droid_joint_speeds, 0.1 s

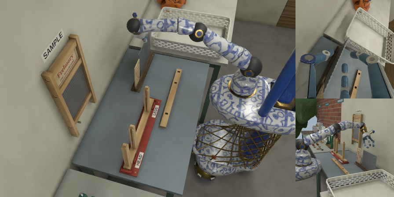R joints 7 59 36 39 -72 97 -168, 686 -124 278, 2 -68 -74, -100 -1 -1, 43, tips 0 -40 147, 21 12 147, -21 12 147. Torso joints 574. Base. Camera 302 1061 1291, 18 -57 -80, -96 -28 -1

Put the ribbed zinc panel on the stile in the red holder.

[0.03, -0.02, 0.00, 0.12, 0.01, -0.04, 0.08, 0.69, 0.000, 0.000, 0.000, 0.000, 0.000, 0.000, 0.000, 0.000, 0.000, 0.000, 0.000, 0.000, 0.00]
